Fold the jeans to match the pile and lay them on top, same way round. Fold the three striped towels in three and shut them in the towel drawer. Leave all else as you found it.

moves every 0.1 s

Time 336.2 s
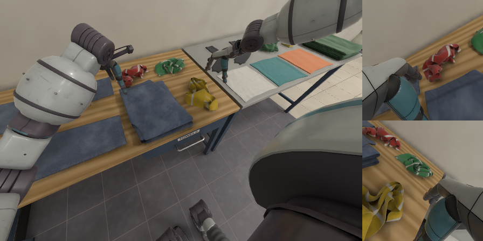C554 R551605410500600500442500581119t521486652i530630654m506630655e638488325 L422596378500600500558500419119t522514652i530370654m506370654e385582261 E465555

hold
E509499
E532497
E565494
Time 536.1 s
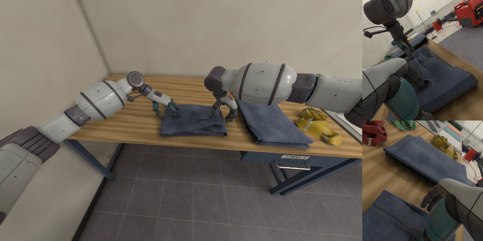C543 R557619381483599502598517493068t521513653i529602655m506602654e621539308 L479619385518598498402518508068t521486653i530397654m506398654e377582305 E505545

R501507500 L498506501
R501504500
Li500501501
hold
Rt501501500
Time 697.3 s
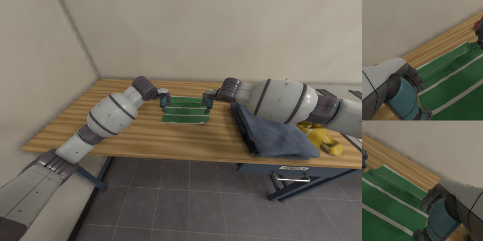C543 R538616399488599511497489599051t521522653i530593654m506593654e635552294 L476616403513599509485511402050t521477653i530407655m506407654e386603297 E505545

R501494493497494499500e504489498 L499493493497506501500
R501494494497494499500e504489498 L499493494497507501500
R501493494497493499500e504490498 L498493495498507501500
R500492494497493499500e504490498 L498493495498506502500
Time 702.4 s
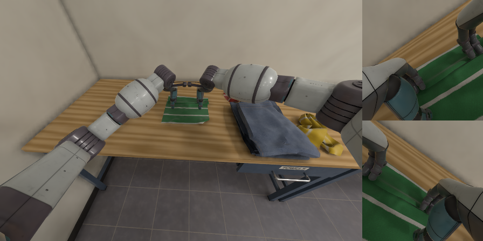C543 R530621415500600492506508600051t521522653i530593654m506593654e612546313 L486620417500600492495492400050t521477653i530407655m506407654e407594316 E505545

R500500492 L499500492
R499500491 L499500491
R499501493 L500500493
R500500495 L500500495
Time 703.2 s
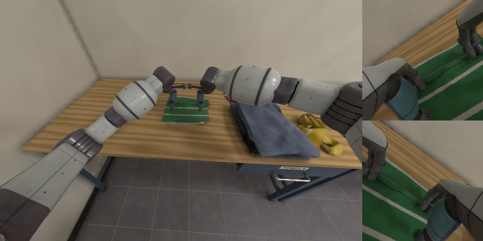C543 R530621411500600492506508599051t521522653i530593654m506593654e614546312 L486620413500600492495492400050t521477653i530407655m506407654e405596314 E505545

R500495497501497500500 L499495498500503500500
R501489494502494500500 L497489495502506500500
R503482490503491500500e517488490 L494482491504509499500
R503479486504489501500 L493481487504511499500
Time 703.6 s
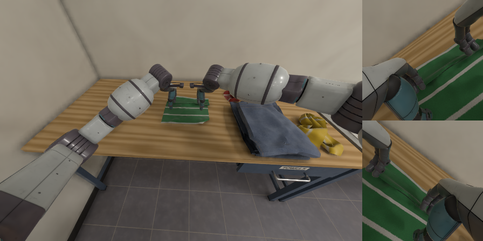C543 R531615408501600495496505600051t521522653i530593654m506593654e618543309 L484615411500600496485496401050t521477653i530407655m506407654e401594312 E505545

R504483485504488501500 L492484485504512499500
R504489485503487501500 L492490485503513499500e476496489
R504496484502487500500 L492496483501513499500e476496488
R504499483501487500500 L491499481500513499500
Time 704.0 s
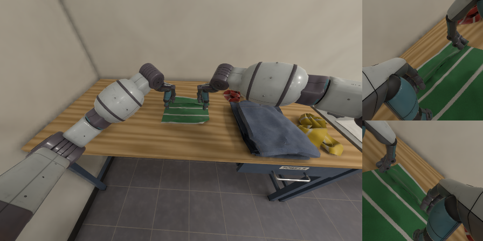C543 R533611401501600500477500597051t521522653i530593654m506593654e627541303 L481611404500600500467500406050t521477653i530407655m506407654e391593308 E505545

R503501481499486500500 L490501478500513500500
R504501480499486501500 L489501477499514500500
R504501480499487501500 L490501476499514500500
R504502480499487500500 L490502476499513500500
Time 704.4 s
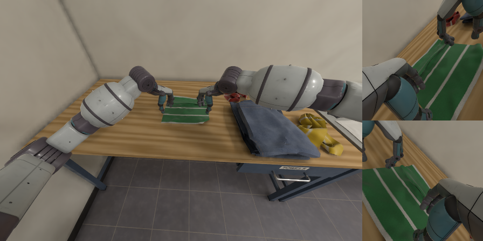C543 R534612393501600500458500591051t521522653i530593654m506593654e633541298 L477612394499600500449500414050t521477653i530407655m506407654e382593302 E505545

R503501481500487500500e512497488 L492502476499513499500
R503502482500487501500e511496489 L493501478499514499500
R504502484499487501500 L494502481499514500500
R502504486499487500500 L495505484499513500500
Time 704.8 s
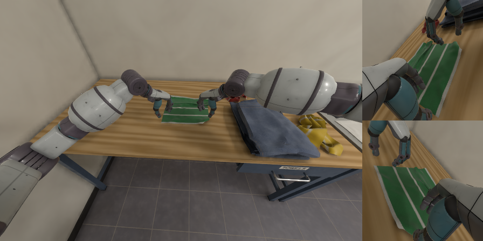C543 R535613386500600500441500581051t521522653i530593654m506593654e638540293 L474612385499600501433500426050t521477653i530407655m506407654e374592296 E505545

R501510489499490500500 L497510488499510500500
R501517491499493500500 L498517490499507500500
R500520494499495500500 L499520493499504500500
R499516496 L500517496499502499500
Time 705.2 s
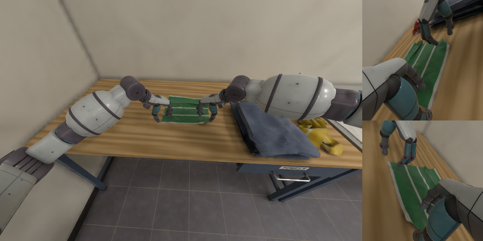C543 R536619382501600500433501575051t521522653i530593654m506593654e640543291 L473619381499600500426499433050t521477653i530407655m506407654e372594292 E505545

R499510498500499501500 L501510499
L500504500500501500500
R501500500500500500500 L500500500
hold
R500501500
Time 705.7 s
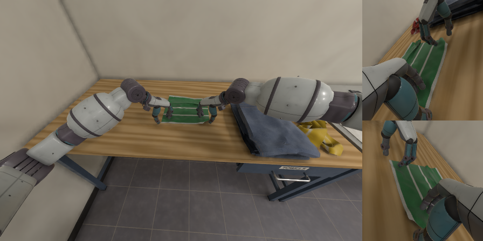C543 R536621382500600500433500574051t521522653i530593654m506593654e640545291 L474621381500600500425500434050t521477653i530407655m506407654e372595292 E505545

R500503500501500501500 L500502500501500499500
R500505499 L500504500
R501506499502500502500 L500505499501499498500
R501505500 L500504499502499498500
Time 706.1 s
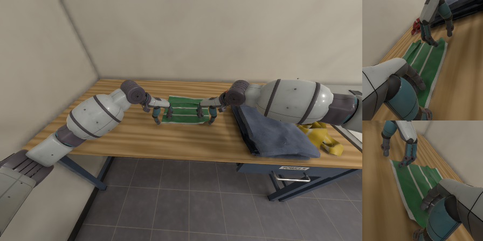C543 R536622382499600502433498574051t521522653i530593654m506593654e640546290 L474622381501600501426502433050t521477653i530407655m506407654e371595290 E505545

R501504500
L500501500
R500500500
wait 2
R500501500 L500501500
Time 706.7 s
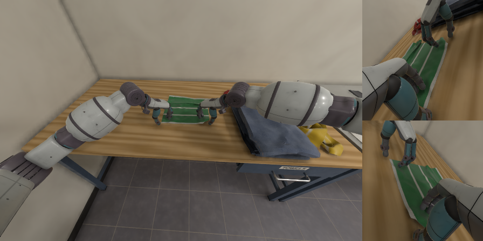C543 R536623382498600502433497574051t521522653i530593654m506593654e641547290 L474623381502600502426503433050t521477653i530407655m506407654e371596289 E505545

R500502500 L500502500
R500503500 L500503500
R500503500 L500503500
R500503500 L500504500
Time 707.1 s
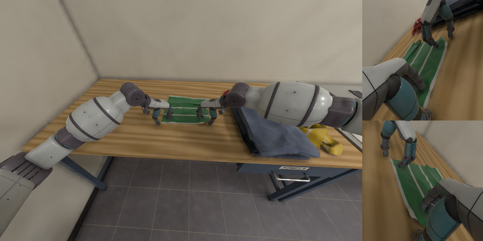C543 R536624382498600502433497574051t521522653i530593654m506593654e641547290 L474623381502600502426503433050t521477653i530407655m506407654e371596289 E505545

R500504500
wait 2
R500504501t500504500i500497500m500497500 L500503501t500496500i500505499m500503500
R499504502t500505500i500496500m500495500 L501503502t500494500i500506499m500505500
R498503503i500496500 L502503502i500506500
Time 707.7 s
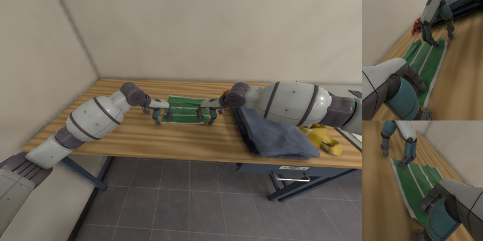C543 R536624382499600502433498574048t521523653i530591654m506591654e640547291 L474623381502600502426503433046t521476653i529411654m506409654e371596290 E505545

R498503503t500506500i500496500m500495500 L503503503i500504500m500505500
R498503503501500501500t500505500i500496500m500495500 L503503503t500495500i500504500m500505500
R497503503t500506499i500496500m500495500 L503503503i500505500
R497503503t500506499i500496500m500495500 L503503503t500495500m500505500
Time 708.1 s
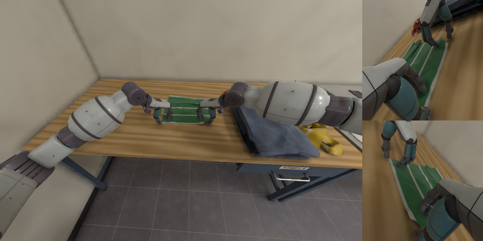C543 R535624383498600502433497574040t521526654i530587654m506585654e640548291 L475623382502600502426503433038t521473653i529415654m506415654e372597291 E505545

R497504503i500496500m500495500 Lt500495500i500504500m500505500
R497503503t500504500i500496500m500495500 L502504503t500494500i500505500
Rt500504500i500496500m500495500 L502504503t500494500m500505500
R498503503t501504500i500496500m500495500 L502504503t500493499i500504500m500505500
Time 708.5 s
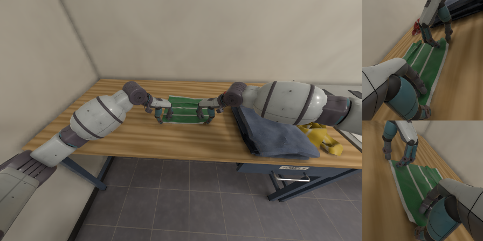C543 R534624384498600502433497574030t521530653i530581654m506579654e639548292 L476623383502600502426503433028t521470654i529422654m506421654e373597291 E505545

R498503503t501505500i500496500m500495500 L502504502t500493499i500505500m500505500
R497503503t500505500i500496500m500495500 L503504503t500493499m500505500
R498503503t500506500i500496500m500495500 L503503503i500505500m500505500
R498503503t500506500i500496500m500495500 L503503503t500495500i500505500m500505500
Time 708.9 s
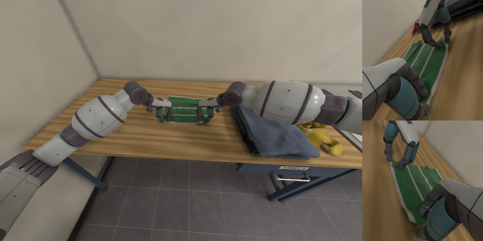C543 R533624385498600502433497574022t521533653i530577654m506573654e638548293 L476623384502600502426503433018t521465653i529426655m506426654e374597292 E505545

R498504503t500506500i500496500m500495500 L503504502t500495500i500505500m500505500
R498504503t500507500i500496500m500495500 L503504502t500495500i500505500m500505500
R498504503t500507500i500496500m500495500 L502504503t501493500i500505500m500505500
R498504503t500508499i500496500m500495500 L502504503t501493500i500505500m500505500
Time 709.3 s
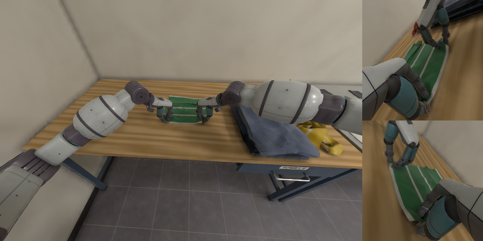C543 R533624386498600502433497574010t521538654i530572654m506566655e637548294 L477623385502600502426503433008t521461654i529433655m506433655e375597293 E505545

Rt500508499i500495500m500495500 Lt501493500i500506500m500505500
Rt500508499i500495500m500496500 L501504501t500492499i500506499m500505500
Ri500495500 Lt500491499
Rt500506500i500494500 L501503501t500491499
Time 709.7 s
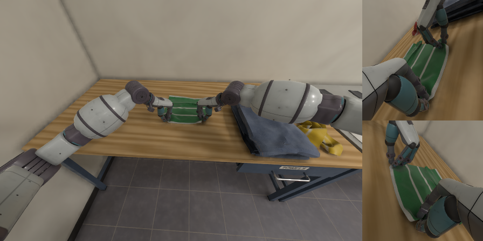C543 R532624386498600502433497574001t521543654i530567655m506562655e637548294 L478623385502600502426503433000t521455654i529439654m506439655e375597293 E505545

Rt500502499i500493499
Rt501509498i500494498m500496499 Lt501492499
R500505500t502521493i499487494m501492496 Lt501491499
Rt504532488i499482491m501489494 Lt501491497i500505498m500502499
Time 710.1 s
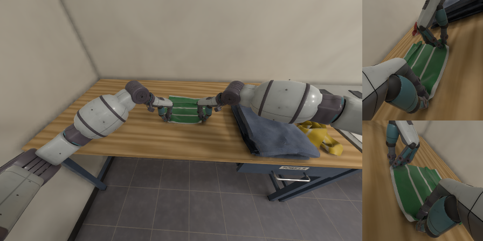C543 R532624386498600502433497574000t521542654i530564655m505562656e637548294 L478623385502600502426503433000t521453654i530438655m506439655e375597293 E505545

Rt504535486i499480490m501488493 Lt502480493i499513495m500506497
Ri499480491 Lt504470487i499520491m501509495
Lt504469486i499522490
R500502500 L500501501m501507496
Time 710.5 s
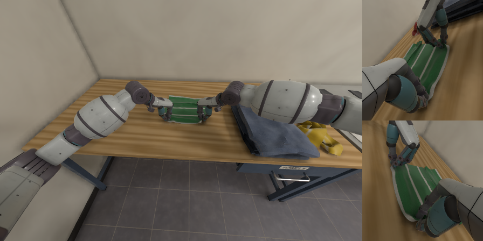C543 R532624386498600502433497574000t521544654i532563654m504562655e637548294 L478623385502600502426503433000t520449653i529438655m507443653e375597293 E505545

R499499499 L500497501
R499493499 L500491501
R500485499500500499500 L500485500499500500500
R500480498499500499500 L500481500t504470487
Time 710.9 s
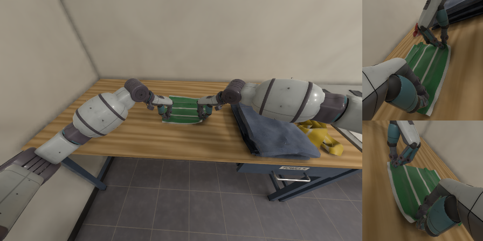C543 R532621385498600502433497574000t522546653i533563655m505558653e637547293 L478620385502600502426503433000t521449653i529438655m507443653e375596294 E505545

R500479498t503531487i496481491 L500481500
R500480499 L500482500499500501500
R500481499499500499500e500489501 L500481501
R500480499e500487501 L500481501t501499500i501498500m498493501
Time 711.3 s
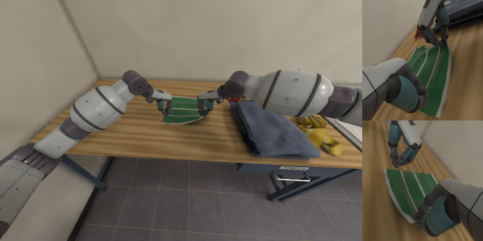C543 R532612385499600501433498574000t521546653i532563655m505558653e638543293 L478612385501600501426502433000t521449653i529438655m507443653e376593297 E505545

R500480498499500499500e500487501 L500481500499500501500t501500500i501497500
R500482498 L500483500t500501500m498493502
R500485499 L500486501t500496498i500502499m499498501
R500491500499500500500 L500491501i500503499
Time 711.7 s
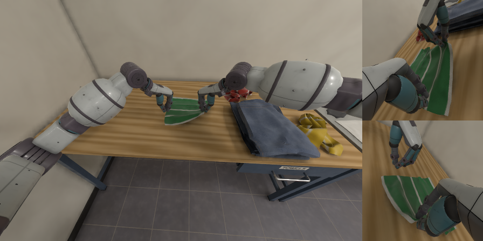C543 R532605384500600501433499574000t521546653i532563655m505558653e638539293 L478604385501600500426501433000t520449653i530434655m505436655e376590300 E505545

Lt501493498i500505499m501502499
L500500500t501497499i500503499m501501499
R500500500
Lt501498499i500502499
Lt501497499
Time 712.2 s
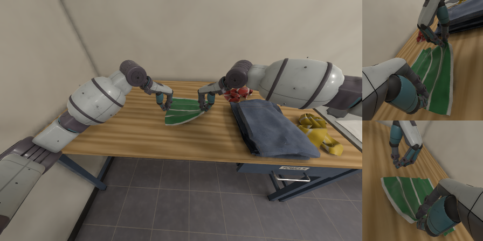C543 R532604384500600500433500574000t521546653i532563655m505558653e638538293 L478603385501600500426500433000t520449653i531435655m506436654e376589300 E505545

hold
Li499502499
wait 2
L501502498
L502504495500499500500t501503501i500497501m500495501
L502507493500497500500t500516501i501482502m500488501
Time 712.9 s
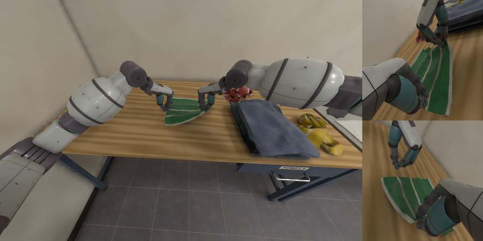C543 R532604384500600500433500574000t521546653i532563655m505558653e638538293 L478604384501600500426500433000t520449653i530434655m506436654e376590299 E505545

L503508492500496500500t501524501i501474500m500474501
L503509492500495501500t500526500i500479500m500480500
L503510492500495501500t500517499i499486498m500485499
L502511493500496500500t500508499i499494499m500492499
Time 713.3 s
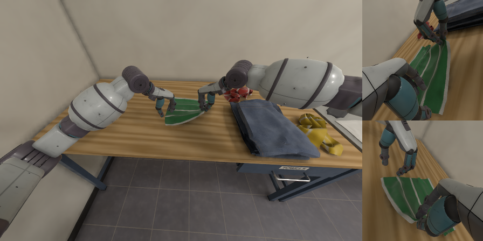C543 R532604384500600500433500574000t521546653i532563655m505558653e638538293 L479607381500600500430500428042t521473654i531410656m506413655e376592297 E505545

L502511494500496500500m500495500
L501511496500497500500t501500500i500499500
L501512496500497500500
L500513496i500501500
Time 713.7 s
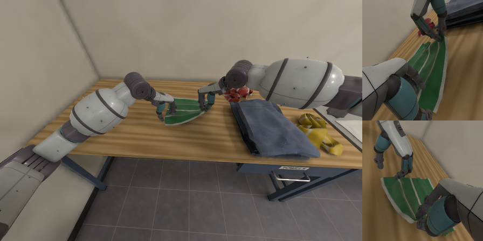C543 R532604384500600500433500574000t521546653i532563655m505558653e638538293 L480613379500600500435500424051t521478653i530406655m506407654e375595295 E505545

L500512497500498500500
L500512498
L500513499500499500500
L500513500500499501500
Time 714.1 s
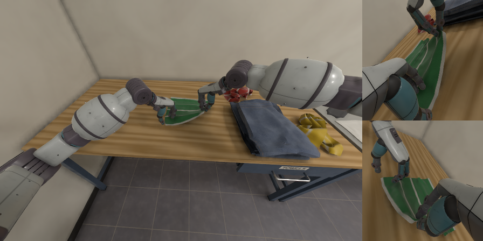C543 R532604384500600500433500574000t521546653i532563655m505558653e638538293 L480618378500600500436500423050t522477653i530407655m506407654e375597293 E505545

L500512500
L500510500
L500507500
L500504500
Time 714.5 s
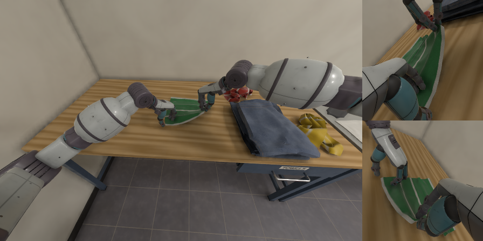C543 R532604384500600500433500574000t521546653i532563655m505558653e638538293 L480623378499600500437499423050t522477653i530407655m506407654e375599292 E505545

hold
hold
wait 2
L500501500
L500503500
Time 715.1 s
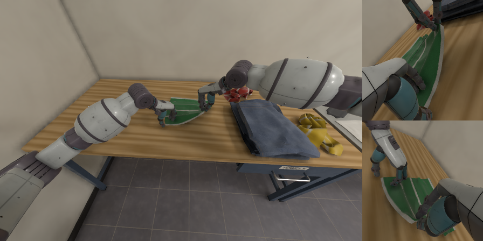C543 R532604384500600500433500574000t521546653i532563655m505558653e638538293 L480623378499600500437499423050t522477653i530407655m506407654e375599292 E505545

L500504500
L499505500
Li500499500
hold
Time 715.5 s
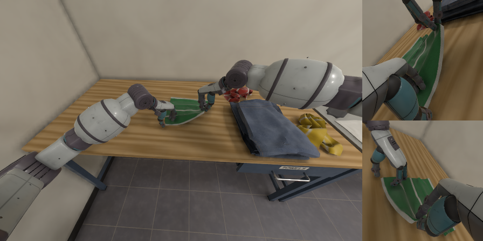C543 R532604384500600500433500574000t521546653i532563655m505558653e638539293 L480623378500600500437500423050t522477653i530407654m506407654e375599291 E505545

L500504500
hold
hold
hold
Li500499501m500499501
hold
hold
Li499498500
Lm500498500
hold
hold
Li500498501
hold
Li501498501
hold
Li501498500
Lm500501500
hold
hold
Lm500501500
Li500497500
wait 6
Li500498501
hold
hold
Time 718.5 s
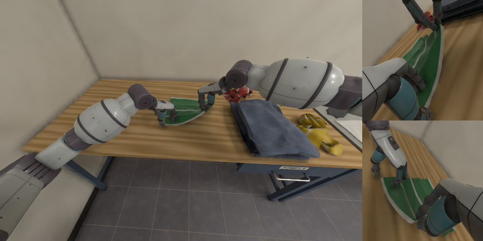C543 R532604384500600500433500574000t521546653i532563655m505558653e638538293 L480623378500600501437501423050t522477653i530407655m506407654e375599291 E505545

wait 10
Li501500500
L500504501t500496500i500505500m500504500
L501504502i500506500m500505500
Lt500496500m500505500
L501504501t500496500i500506500m500505500
